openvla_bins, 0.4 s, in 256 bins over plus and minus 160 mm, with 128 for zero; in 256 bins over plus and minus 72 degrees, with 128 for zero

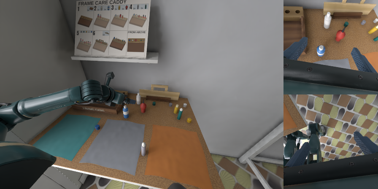R 404 236 174, -1 84 55, 95 18 -26, 110. L -94 23 513, 36 17 92, 88 27 -39, 110. Base. Head 18 33. Camera 473, 0 -84 -55

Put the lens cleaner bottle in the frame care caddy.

128 128 128 128 128 128 255 125 139 141 128 128 128 154 128 128 128 128 128
